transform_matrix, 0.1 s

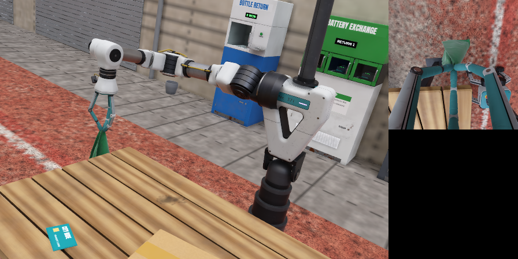R 402 -594 51, 0 -1 -100, -83 55 0, 2, tips 0 -6 200, 6 5 200, -7 5 200. Base. Camera 1228 371 589, -78 -51 -36, -60 78 17
matrix: -0.552 -0.834 0.002 0.402 -0.834 0.552 -0.005 -0.594 0.003 -0.004 -1.000 0.051; gripper: 0.002; thumb: 0.000 -0.006 0.200; index: 0.006 0.005 0.200; middle: -0.007 0.005 0.200
base: 0.000 0.000 0.000

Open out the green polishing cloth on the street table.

matrix: -0.552 -0.834 -0.002 0.393 -0.834 0.552 -0.003 -0.592 0.003 0.000 -1.000 0.048; gripper: 0.015; thumb: 0.000 0.012 0.194; index: -0.013 -0.008 0.191; middle: 0.012 -0.007 0.191
